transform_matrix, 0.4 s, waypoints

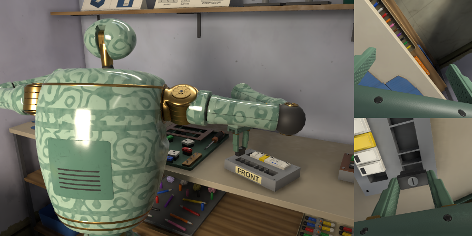R 348 -429 97, 0 1 -100, -76 65 0, 43. L 437 351 126, -1 0 -100, -37 93 0, 110. Base. Camera -815 -396 595, 93 18 -31, 18 -98 -2
right matrix: -0.646 -0.763 -0.001 0.348 -0.763 0.646 0.005 -0.429 -0.003 0.005 -1.000 0.097; gripper: 0.043
left matrix: -0.929 -0.371 -0.005 0.437 -0.371 0.929 -0.003 0.351 0.006 -0.001 -1.000 0.126; gripper: 0.110
base: 0.000 0.000 0.000

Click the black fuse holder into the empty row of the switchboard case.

right matrix: -0.646 -0.763 0.018 0.347 -0.763 0.646 0.022 -0.429 -0.029 0.000 -1.000 0.082; gripper: 0.034
left matrix: -0.929 -0.371 -0.005 0.438 -0.371 0.929 -0.003 0.351 0.006 -0.001 -1.000 0.126
